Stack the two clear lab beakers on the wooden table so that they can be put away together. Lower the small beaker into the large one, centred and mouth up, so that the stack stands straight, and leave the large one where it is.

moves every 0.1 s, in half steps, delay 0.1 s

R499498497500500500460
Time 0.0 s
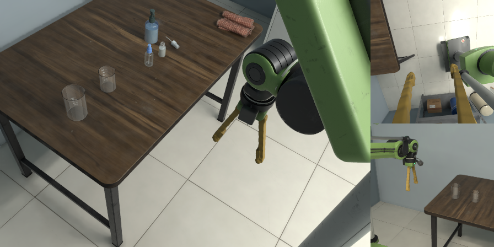C549 R551663371500600501588501452096e645571267

R492502505500498500460
R482504519502496501460
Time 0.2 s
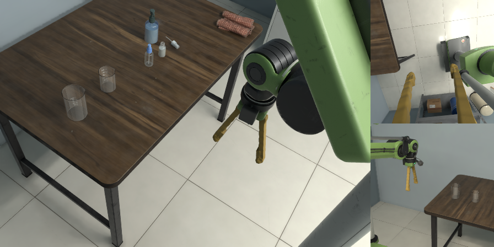C549 R551663371499600501588501452096e645571267

R468508541504490500500
R452512561506484500460
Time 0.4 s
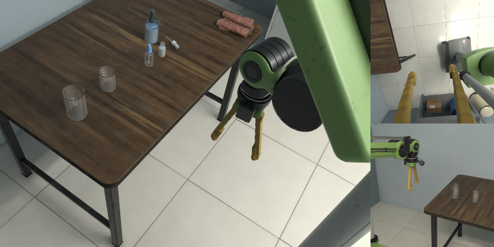C549 R549664374499600501589501454086e643570269

R440518574508480501460
R438518579508478501460
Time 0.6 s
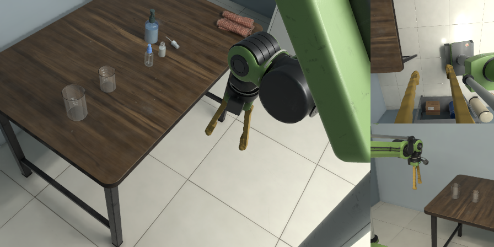C549 R543666382499600504592502460068e638569275

R437518583508478501460
R434518586508480501460
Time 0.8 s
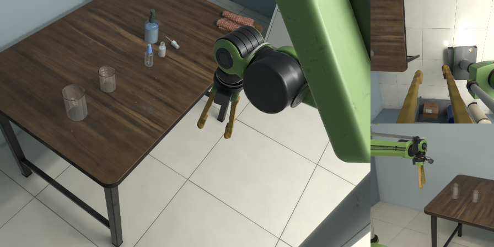C549 R537668390499600506595503468050e631568282

R435518583510480502462
R435518583510478502500
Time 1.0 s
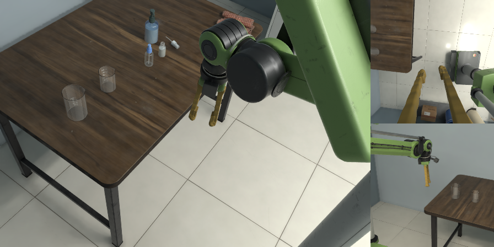C549 R530670400498600509597504475032e623568290

R435516583510478502500
R434518584508478501500
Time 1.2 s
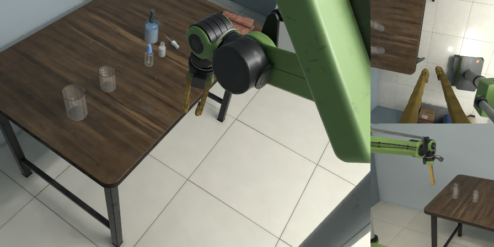C549 R523672409497599512599505484014e616569297

R435518583508480501500
R435518583510480502500
